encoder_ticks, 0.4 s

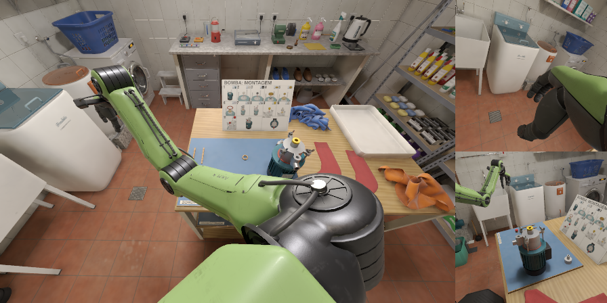R joints 54 -16 81 -92 2, 687 16 343, 8 21 -98, 98 17 11, 53, tips 15 13 124, 24 81 125, 6 81 125, -10 40 66. Torso joints 785. Base. Head -38 52. Camera 110 -47 713, 48 -38 -79, -62 -79 0
2663,1868,2964,1005,2074,53,15,13,124,24,81,125,6,81,125,-10,40,66,785,0,0,2048,1614,2639

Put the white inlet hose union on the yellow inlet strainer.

2476,1920,3283,1002,2064,53,15,13,124,24,80,125,6,81,125,-10,40,67,785,0,0,2048,1614,2638
